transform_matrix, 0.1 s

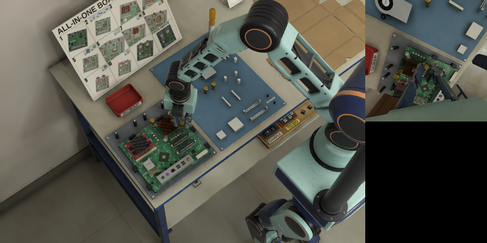R 440 239 72, 0 -1 -100, -76 -65 0, 23. Base. Camera -184 678 1521, 38 -27 -88, -61 -80 -2
matrix: 0.651 -0.759 0.005 0.440 -0.759 -0.651 -0.009 0.239 0.010 0.002 -1.000 0.072; gripper: 0.023
base: 0.000 0.000 0.000

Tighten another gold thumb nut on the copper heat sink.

matrix: 0.923 -0.385 0.004 0.439 -0.385 -0.923 -0.007 0.238 0.007 0.005 -1.000 0.073
